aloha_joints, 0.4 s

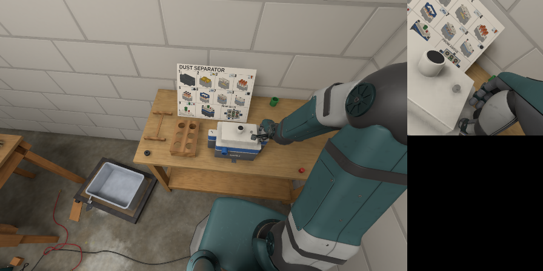R joints -10 21 138 -16 0, 486 88 153, 1 0 -100, 99 17 1, 31, tips 19 26 124, 21 70 125, 4 74 126. Torso joints 709. Base. Head 21 58. Camera 3 197 826, 49 19 -85, 35 -94 0
[-0.169, 0.363, 2.406, -0.285, -0.004, 0.32, 0.019, 0.026, 0.124, 0.021, 0.070, 0.125, 0.004, 0.074, 0.126, 0.709, 0.000, 0.000, 0.000, 0.360, 1.017]

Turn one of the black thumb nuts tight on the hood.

[-0.074, 0.356, 2.419, -0.279, 0.002, 0.32, 0.016, 0.023, 0.124, 0.021, 0.069, 0.125, 0.004, 0.068, 0.124, 0.709, 0.000, 0.000, 0.000, 0.360, 1.017]
